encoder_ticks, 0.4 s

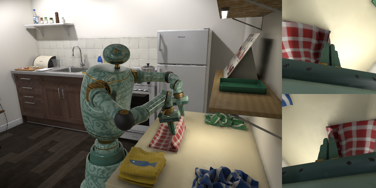R joints 89 38 -75 112 108 -117 19, 527 -151 872, 23 0 -97, -97 -1 -23, 2. L joints 99 38 -87 111 107 -106 17, 529 142 874, 23 0 -97, 97 0 23, 2. Torso joints 215. Base. Camera 739 -1175 1392, -35 90 -27, 93 36 -2
3060,2483,1195,3322,3274,719,2259,2,3172,2479,1060,3314,3265,844,2239,2,215,0,0,2048

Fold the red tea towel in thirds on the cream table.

3053,2533,1146,3519,3221,715,2411,0,3173,2530,1019,3510,3194,833,2395,0,215,0,0,2048
